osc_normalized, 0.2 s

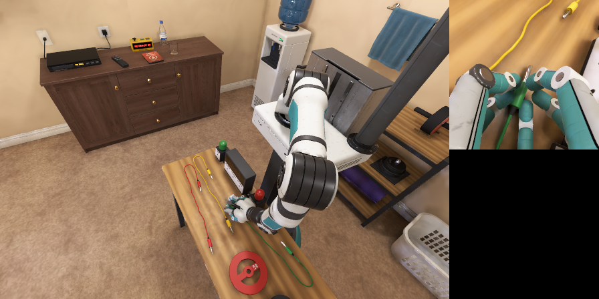R 271 20 26, 18 -74 -65, -97 -4 -23, 22, tips 0 -19 145, 16 -5 144, 10 14 144, -10 18 145, -18 -8 145. Base. Camera 555 425 931, -32 -60 -73, -91 41 6

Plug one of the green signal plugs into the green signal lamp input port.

[0.000, 0.000, 0.000, 0.000, 0.000, 0.000, 0.75, 0.000, 0.000, 0.000, 0.000, 0.000, 0.000, 0.000, 0.000, 0.000, 0.000, 0.000, 0.000, 0.000, 0.000, 0.000, 0.000, 0.000, 0.000]
